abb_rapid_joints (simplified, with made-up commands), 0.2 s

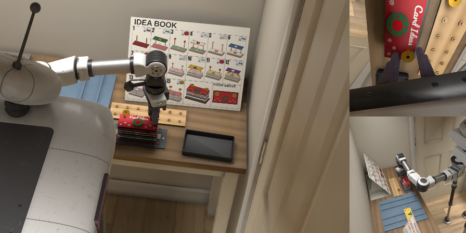R joints -19 93 81 103 85 98 163, 658 -268 88, -1 0 -100, 92 38 -1, 32. Torso joints 554. Base. Camera -738 -356 1434, 72 1 -69, 8 -99 7
MoveAbsJ [-18.9,92.6,80.7,103.1,85.0,98.3,162.9], v10, fine, tool0;
g_MoveTo 32.4;
Set_torso [553.8];
Set_base [0.0,0.0,0.0];

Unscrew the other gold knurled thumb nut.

MoveAbsJ [-19.0,92.7,80.8,103.4,85.3,98.2,162.7], v10, fine, tool0;
g_MoveTo 9.4;
Set_base [-0.1,0.1,0.0];
